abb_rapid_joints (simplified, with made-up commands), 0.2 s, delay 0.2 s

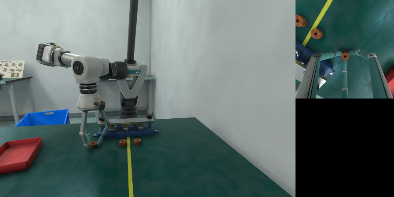R joints 136 51 -118 97 105 -81 135, 697 -332 13, 0 0 -100, -8 -100 0, 24, tips 0 -17 199, 17 10 199, -16 9 199. Torso joints 120. Base. Camera 1295 -349 329, -90 37 -24, 38 93 0
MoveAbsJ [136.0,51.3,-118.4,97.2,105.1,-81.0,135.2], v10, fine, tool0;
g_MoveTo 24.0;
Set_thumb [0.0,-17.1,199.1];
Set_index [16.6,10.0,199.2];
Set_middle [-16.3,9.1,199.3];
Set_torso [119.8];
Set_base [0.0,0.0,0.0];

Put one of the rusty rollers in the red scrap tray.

MoveAbsJ [138.4,52.6,-117.3,93.7,106.7,-85.3,136.2], v150, fine, tool0;
g_MoveTo 9.2;
Set_thumb [0.0,-6.2,196.0];
Set_index [2.9,2.2,194.0];
Set_middle [-2.0,0.9,194.0];
